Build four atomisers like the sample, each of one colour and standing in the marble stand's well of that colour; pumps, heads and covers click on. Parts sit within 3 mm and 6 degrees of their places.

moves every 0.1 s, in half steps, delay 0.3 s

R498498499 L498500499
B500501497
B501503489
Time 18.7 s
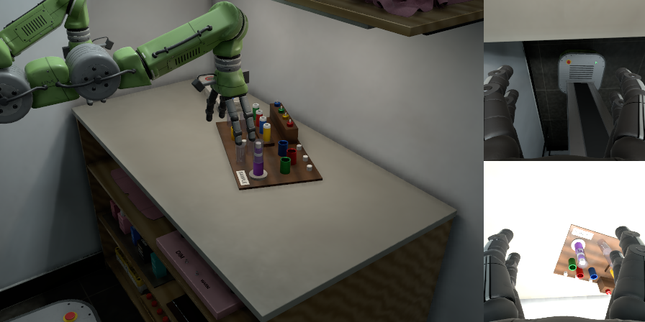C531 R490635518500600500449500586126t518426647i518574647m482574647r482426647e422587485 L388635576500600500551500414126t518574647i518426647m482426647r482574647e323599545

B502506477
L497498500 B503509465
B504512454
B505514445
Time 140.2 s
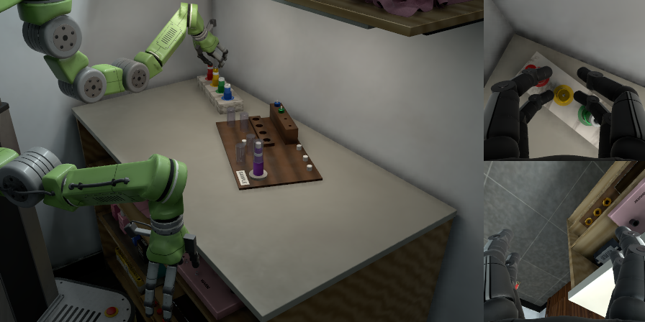C531 R463679429500600500528500596126t518426647i518574647m482574647r482426647e392631455 L473655699534580550583500444031t518523647i518477646m482480647r482519646e409637613

Lr500499500
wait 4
L498506499
L498516499
L497524498
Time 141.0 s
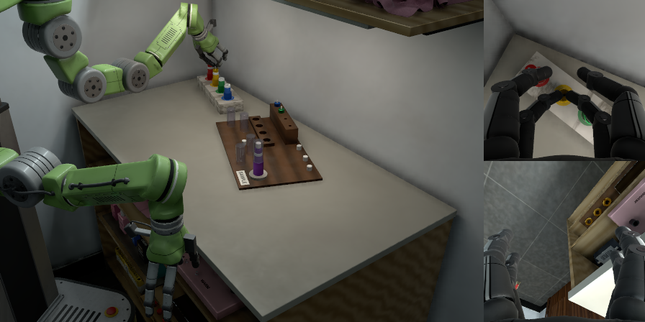C531 R463679429500600500528500596126t518426647i518574647m482574647r482426647e392631455 L473655699534580550583500444031t518523647i518477646m482490647r482510647e409637613

L497532498
L497540498
L498548499
L500548500
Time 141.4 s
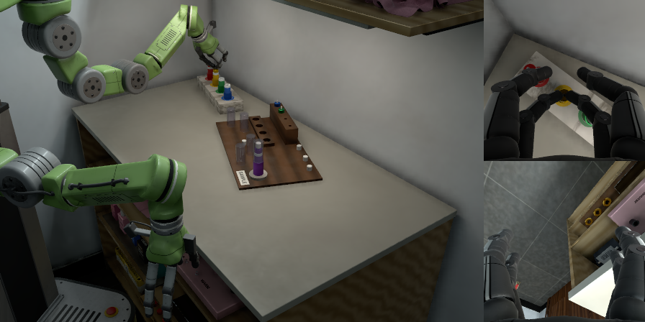C531 R463679428500600500528500596126t518426647i518574647m482574647r482426647e392631455 L473657699534579551583500444031t518523647i518477646m482490646r482510646e408638612

R502498504 L502542501m500500502r500499502
L500516503
L500488503
L499484504
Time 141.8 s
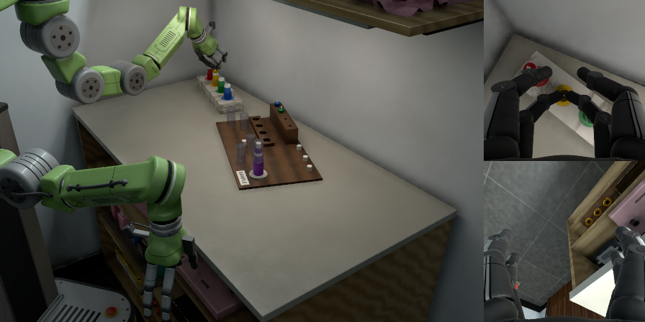C531 R463679428500600500528500596126t518426647i518574647m482574647r482426647e392631455 L473657699535578552583500444031t518523647i518477646m482490646r482510646e408639612

Lm500500499r500501499
L495492496
hold
hold
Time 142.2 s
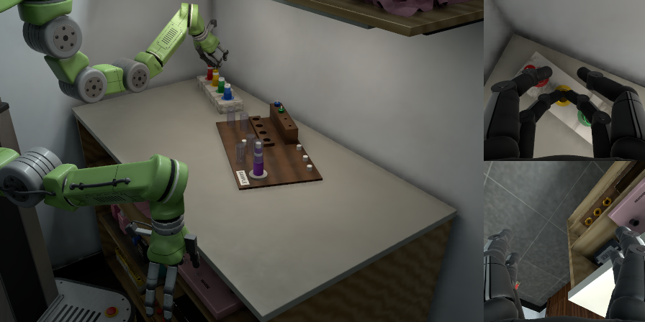C531 R464679429500600500528500596126t518426647i518574647m482574647r482426647e393631455 L474656700533580549583500444031t518523647i518477646m482490648r482509648e409637613

hold
L504482495m500486500r500514500
L509464484500502500500
L530460455
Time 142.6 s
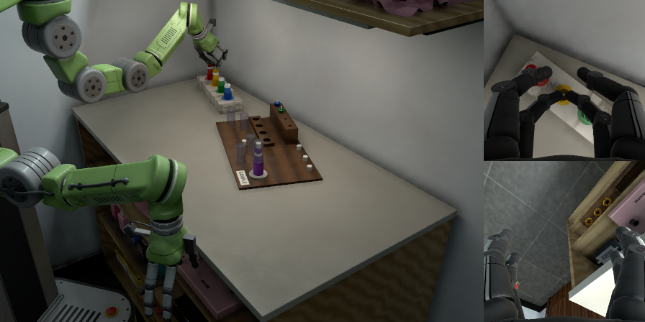C531 R463679428500600500528500596126t518426647i518574647m482574647r482426647e392631455 L473655699534580550583500444031t518523647i518477646m482490646r482510646e409637613

L550472428500504500500
L563486413500506500500
L565494411500506500500
L566500412500504500500
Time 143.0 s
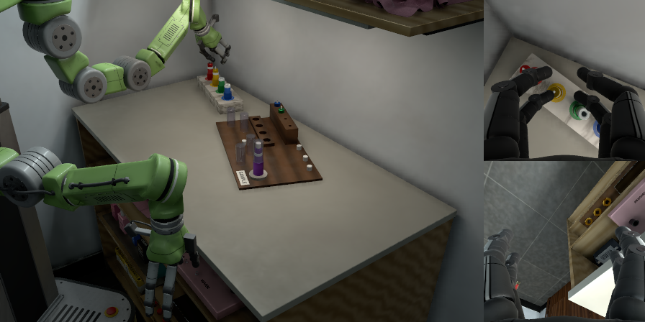C531 R463679429500600500528500596126t518426647i518574647m482574647r482426647e392631455 L478650693534580549583500444031t518523647i518477646m482478646r482523647e411635612

L566502412500504500500
L563504413500506500500
L565506411500506500500
L565508411500506500500
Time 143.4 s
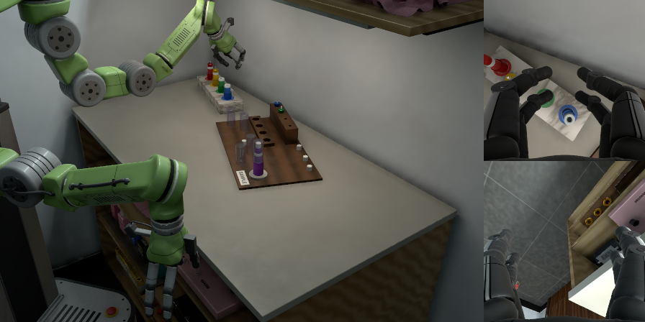C531 R464679429500600500528500596126t518426647i518574647m482574647r482426647e392631455 L494649673536580548580500440031t518523647i518477646m482477646r482524647e418636602

L565510411498506499500
L563510413498506499500
L563512413
L563514413500504500500
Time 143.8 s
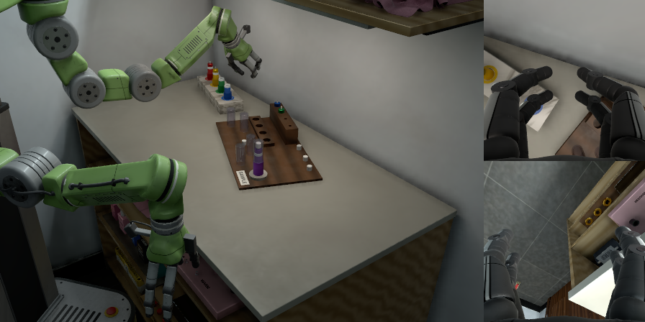C531 R463679429500600500528500596126t518426647i518574647m482574647r482426647e392631455 L507651655538580547578500437031t518523647i518477646m482476647r482524647e423636594

L563516413501506498500
L562522414501506498500
L558526416500506500500
L545526434
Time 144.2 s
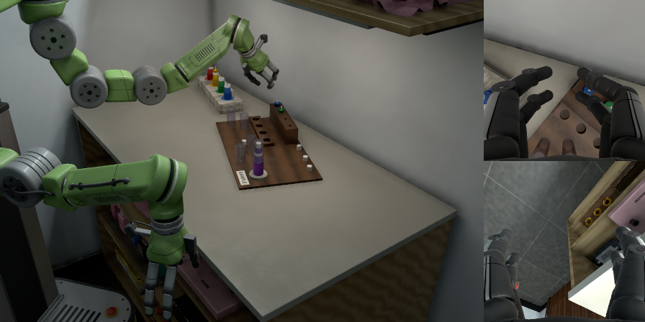C531 R463679429500600500528500596126t518426647i518574647m482574647r482426647e392631455 L519654640539580546576500435031t518523647i518477646m482476646r482524647e428636588

L529526457500504497500
L512518479
hold
L498498499500500500500
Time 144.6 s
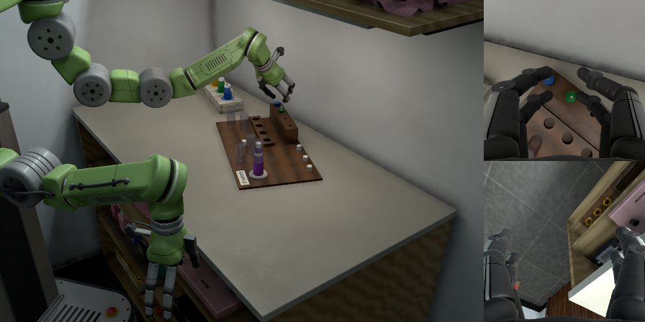C531 R464679428500600500528500596126t518426647i518574647m482574647r482426647e392631455 L531660624540580545574501433031t518524647i518477646m482476646r482524647e434635581

hold
hold
L497506500
L497516500
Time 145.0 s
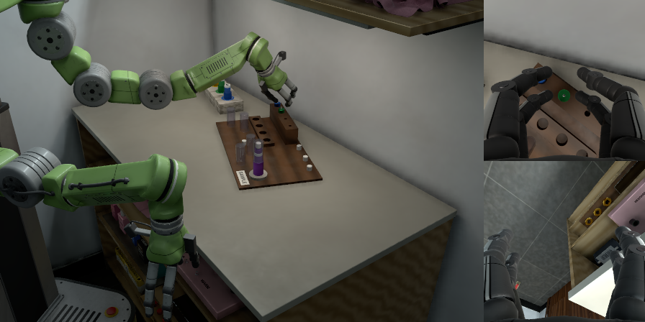C531 R463679429500600500528500596126t518426647i518574647m482574647r482426647e392631455 L532661623541580545574500432031t518524647i518477646m482476646r482524647e434635580

L497520500
L498516499
L498514499
L497514498
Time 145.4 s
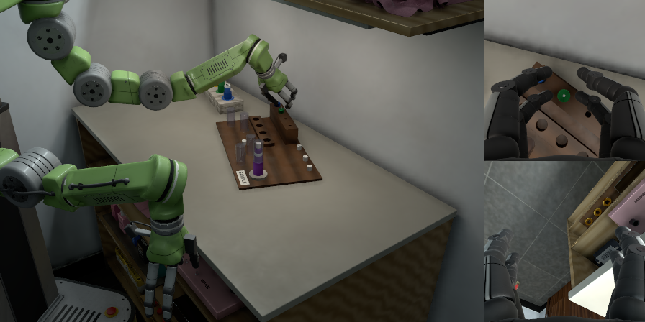C531 R463679428500600500528500596126t518426647i518574647m482574647r482426647e392631455 L532664623541580544574500432031t518524647i518477646m482476646r482524647e434636580

hold
hold
L497498500
hold
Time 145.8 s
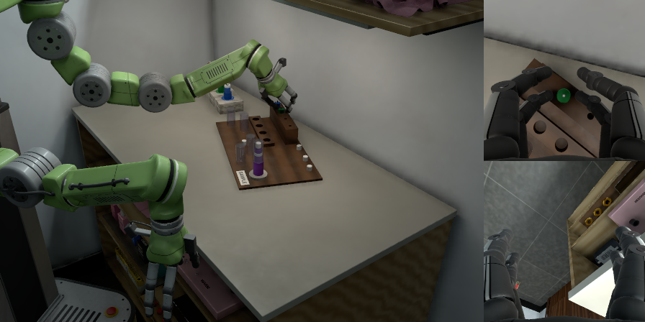C531 R463679428500600500528500596126t518426647i518574647m482574647r482426647e392631455 L532667623541580544574500432031t518524647i518477646m482476646r482524647e433638580

hold
L498498499
Lt500495500i500505500m500505500r500495500
hold
Lt500495500m500505500r500495500
Lt500495500i500505500m500505500r500495500
Lt500496500i500505500m500505500r500495500
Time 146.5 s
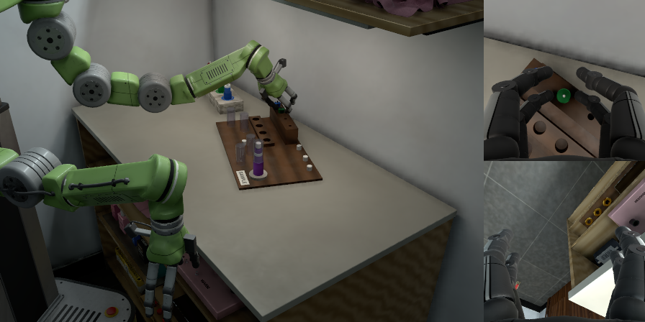C531 R463679428500600500528500596126t518426647i518574647m482574647r482426647e392631455 L532667623541580544574500432026t518521647i518479646m482478647r482522647e433638580

Lt500496499i500505499m500505499r500495499
Lt500494497i500509496m500510496r500490496
Lt500491496i500514494m500516493r500484493
L498486499
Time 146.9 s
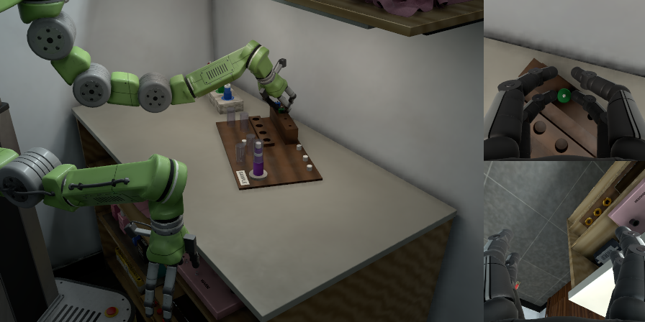C531 R463679428500600500528500596126t518426647i518574647m482574647r482426647e392631455 L532667623541580544574500432014t518515646i518485646m482483647r482517647e433638580

L498466499i500507497
L497438500t500501500i500499500m500511496r500489496
L496412499t500506503i500490505m500501501r500498501
L483408513t500506503m500502501
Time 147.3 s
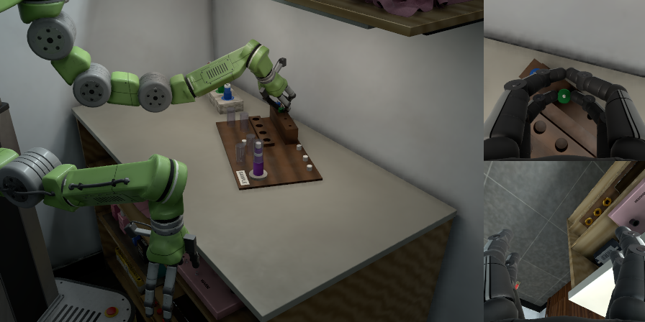C531 R464679429500600500528500596126t518426647i518574647m482574647r482426647e392631455 L532665623541580544574500432000t518508643i518495642m482484646r482516646e434637580

L460424538
L438450561r500496499
L428466572m500504499
L424476574m500505499r500495499
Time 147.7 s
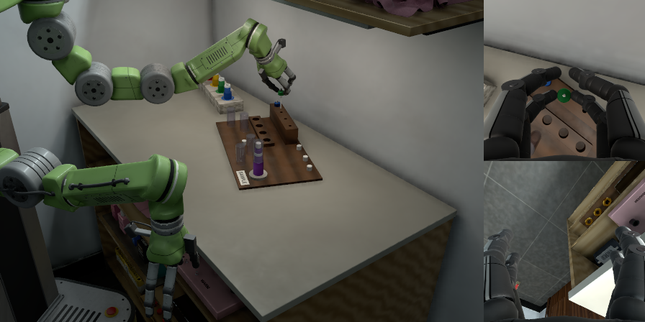C531 R464679428500600500528500596126t518426647i518574647m482574647r482426647e392631455 L530650625541580544574500432010t518513646i518487646m482483648r482517648e435631581

L424480574m500505498r500495498
L424484574m500505498
L426486575m500506498r500494498
L424490574m500506498r500494498
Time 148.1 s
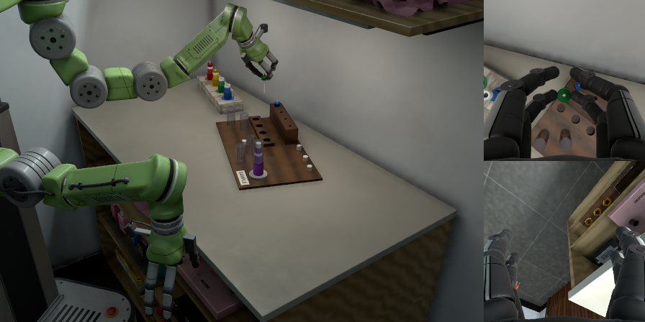C531 R463679429500600500528500596126t518426647i518574647m482574647r482426647e392631455 L516643640541580544573500432013t518514646i518486647m482483648r482517648e429632587

L423490575500500500500
L423494575m500507498r500493498
L425496576m500507497
L423500575r500492497
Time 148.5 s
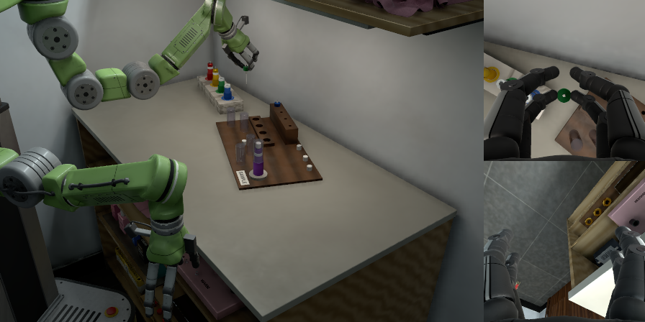C531 R463679429500600500528500596126t518426647i518574647m482574647r482426647e392631455 L501641655541580544573500432013t518514646i518485647m482483647r482517647e421634594

L424504574m500508497
L434512563
L452520546r500492497
L470518528m500509497r500491497
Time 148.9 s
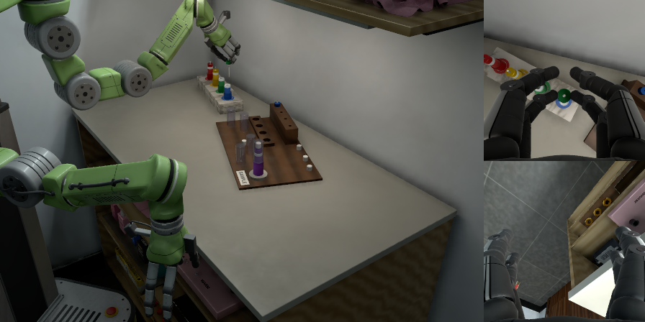C531 R463679429500600500528500596126t518426647i518574647m482574647r482426647e392631455 L486641671541580544573500432013t518514646i518485647m482484647r482516647e413635601

hold
L496500499
Lm500510497
Lr500490497
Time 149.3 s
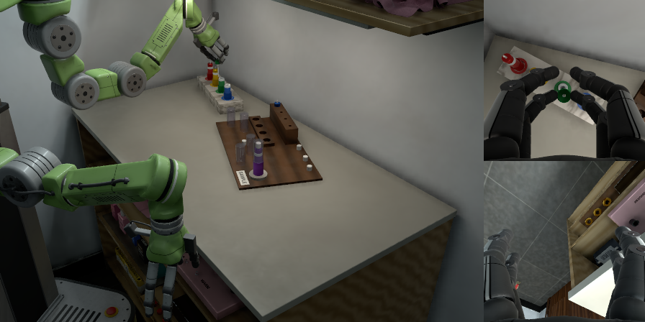C531 R463679429500600500528500596126t518426647i518574647m482574647r482426647e392631455 L477645680541580544573500432013t518514646i518485647m482484647r482516647e408637605

Lr500490496
hold
L504498505m500511496r500489496
L512498514
L514500518
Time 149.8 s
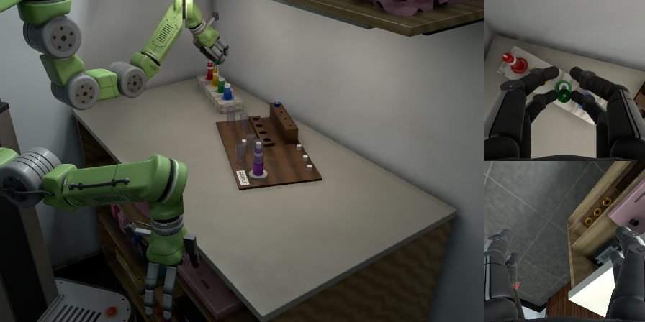C531 R463679429500600500528500596126t518426647i518574647m482574647r482426647e392631455 L477645679541580544573500432013t518514646i518485647m482484647r482516647e408637605

L511504513m500512496r500489496
L504508505
L499512502r500488496
L497522498
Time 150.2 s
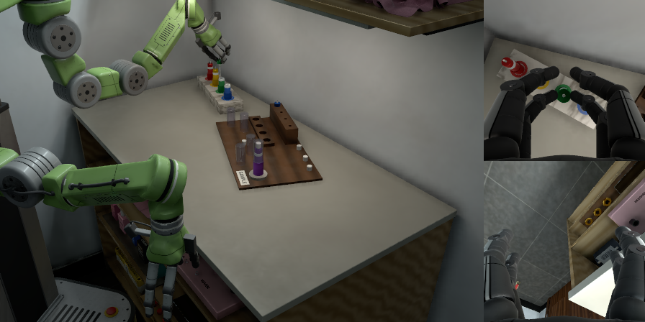C531 R463679429500600500528500596126t518426647i518574647m482574647r482426647e392631455 L480645682541580544573500432013t518514646i518485647m482484647r482516647e410636607

L497536498m500513495
L497544498
L497546500r500487495
L497540500m500513495
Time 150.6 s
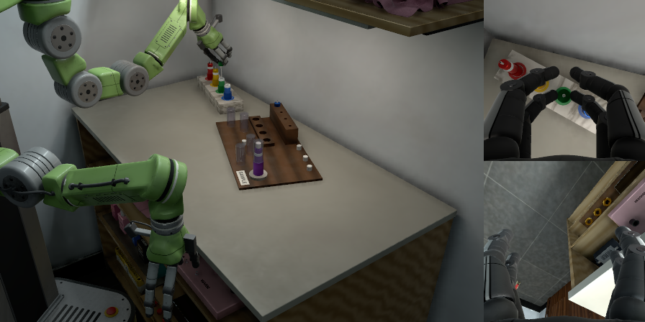C531 R463679429500600500528500596126t518426647i518574647m482574647r482426647e392631455 L480649683541580544573500432013t518514646i518485647m482484647r482516647e409639606

L497528498m500514495
L497514498
Lr500486495
L498498499
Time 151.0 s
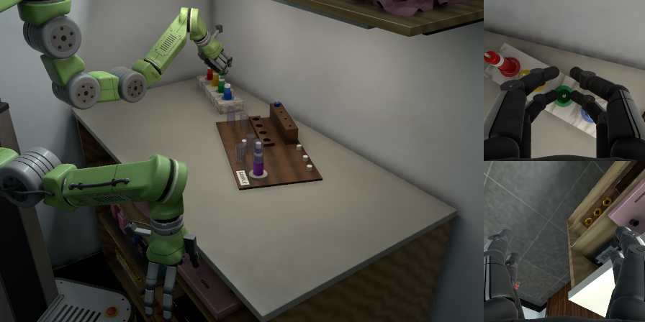C531 R463679429500600500528500596126t518426647i518574647m482574647r482426647e392631455 L480658683541580544573500432013t518514646i518485647m482484647r482516647e407643604

hold
Lm500515495
Lt500506500i500494500m500509495r500492495
Lt500509500i500491500m500504496r500496496
Lt500508500m500502496r500497496
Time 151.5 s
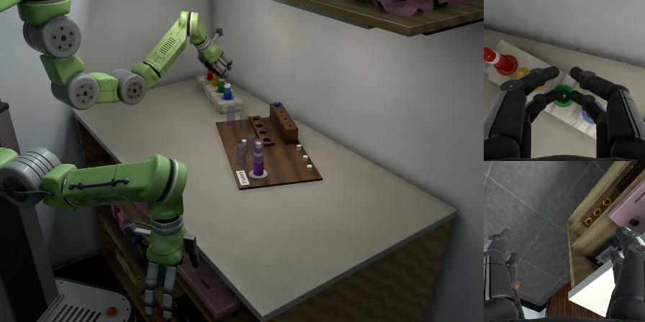C531 R463679429500600500528500596126t518426647i518574647m482574647r482426647e392631455 L480659683541580544573500432013t518514646i518485647m482484647r482516647e407643604

Lm500501497r500498497
Lm500500498r500499498
Lm500499499r500501499
Lm500499500r500502500
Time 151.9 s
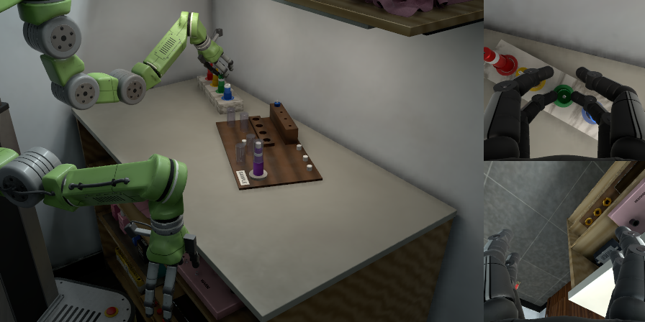C531 R463679429500600500528500596126t518426647i518574647m482574647r482426647e392631455 L480659683541580544573500432029t518523646i518478647m482483644r482517645e407643604

Lm500498501r500503501
Lm500496502r500504502
Lm500495503r500504503
Lr500504502
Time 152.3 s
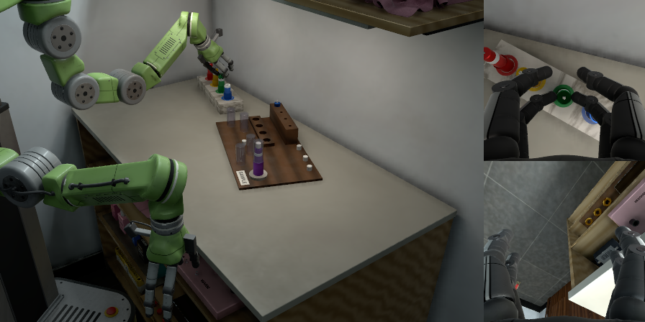C531 R463679429500600500528500596126t518426647i518574647m482574647r482426647e392631455 L480659683541580544573500432031t518523646i518477647m482482644r482518644e407643604

L497490498r500502501
L497474498
L497470498
hold
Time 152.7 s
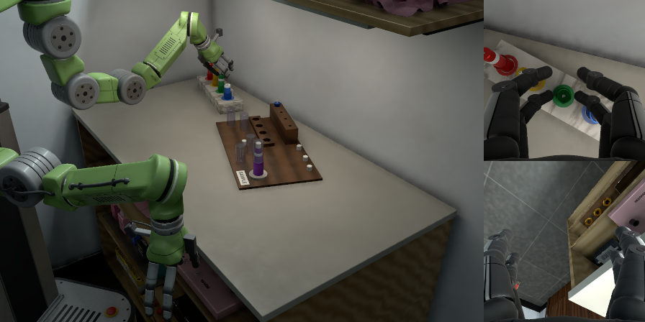C531 R463679429500600500528500596126t518426647i518574647m482574647r482426647e392631455 L480659683541580544573500432031t518523646i518477647m482477647r482523646e407643604

L497494498
hold
hold
Lm500514500r500487500
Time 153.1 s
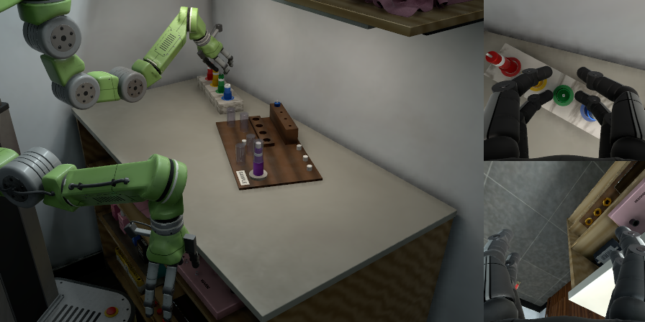C531 R463679429500600500528500596126t518426647i518574647m482574647r482426647e392631455 L480655683541580544573500432031t518523646i518477647m482477647r482523646e408641605

hold
hold
hold
Lr500498500
hold
